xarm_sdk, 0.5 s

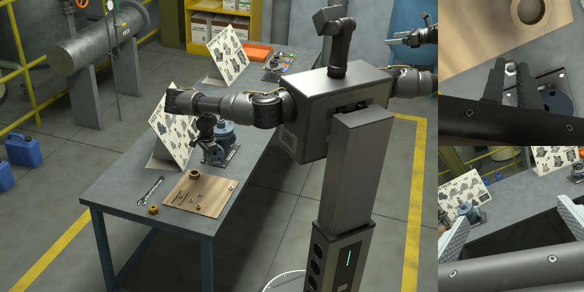R 333 -520 1394, 82 49 -29, 50 -87 -4, 110. L 501 294 882, 0 0 -100, 100 7 0, 16. Base. Camera -1101 979 2118, 76 -35 -55, -42 -91 0
right.set_servo_cartesian([332.9, -520.2, 1393.7, -171.6, -73.0, 22.0])
right.set_gripper_position(850)
left.set_servo_cartesian([501.2, 293.9, 881.9, 179.7, 0.2, 94.1])
left.set_gripper_position(122)
base.move(0.0, 0.0, 0.0)

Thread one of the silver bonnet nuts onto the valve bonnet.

right.set_servo_cartesian([333.6, -520.8, 1393.4, -171.5, -73.0, 21.9])
left.set_servo_cartesian([585.7, 277.8, 972.1, 179.7, 0.0, 133.0])
left.set_gripper_position(0)
